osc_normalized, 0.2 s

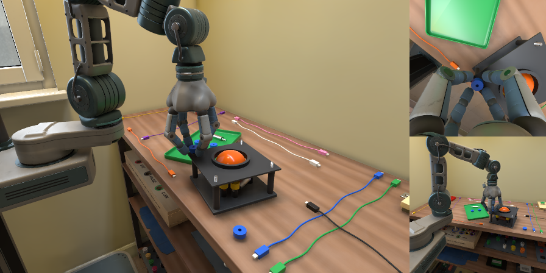R 364 -320 99, 0 0 -100, -5 -100 0, 31, tips 0 -25 158, 25 0 158, 0 25 158, -25 0 157. Base. Camera 95 -787 345, 50 78 -38, 83 -55 -3

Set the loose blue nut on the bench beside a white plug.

[0.001, 0.000, 0.006, 0.002, 0.000, -0.671, 0.61, 0.000, 0.000, 0.000, 0.000, 0.000, 0.000, 0.000, 0.000, 0.000, 0.000, 0.000, 0.000, 0.000, 0.000, 0.000]
